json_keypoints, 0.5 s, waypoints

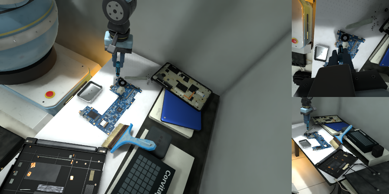R 567 61 141, 1 -3 -100, 89 46 0, 17. Camera 796 -333 595, -11 56 -82, 89 43 17
{"arm": {"points": [565.7, 64.3, 261.2, 550.8, 52.2, 141.3, 583.7, 69.1, 141.2]}}

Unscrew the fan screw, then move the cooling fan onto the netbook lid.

{"arm": {"points": [578.0, 61.9, 261.3, 567.3, 65.2, 141.4, 582.8, 52.5, 141.3]}}
